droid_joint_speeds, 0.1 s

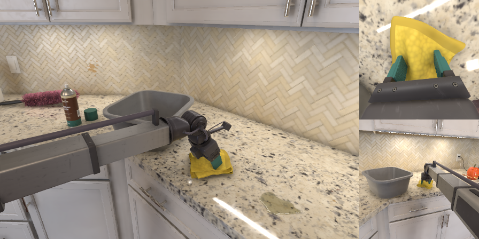R joints 10 172 182 0 -64 0, 871 -148 943, 43 -8 -90, -18 -98 0, 62. Torso joints 637. Camera 323 -572 1413, 62 66 -42, 73 -68 0

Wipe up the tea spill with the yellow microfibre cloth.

[-0.01, 0.000, 0.001, -0.01, -0.01, 0.01, 0.44, 0.000]
